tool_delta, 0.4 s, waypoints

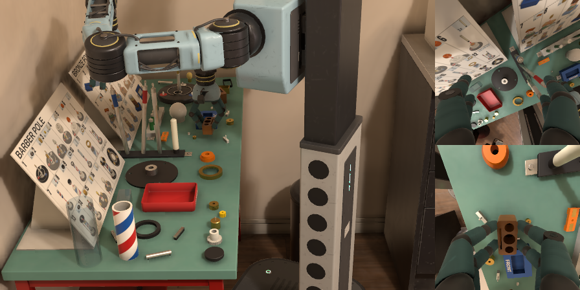R -72 848 1761, 0 100 0, -99 0 17, 26, tips 19 -21 130, 19 21 131, -19 21 131, -19 -21 131. L -320 624 1622, 0 100 0, 54 0 84, 112, tips 19 66 131, 19 -66 131, -19 -66 131, -19 66 131. Base. Camera 906, -2 47 88, 100 5 0

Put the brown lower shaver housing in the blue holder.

R407520496500500487485t500516495i500475490m500475489r500526489 L500500500i500500500r500501500 B500500500
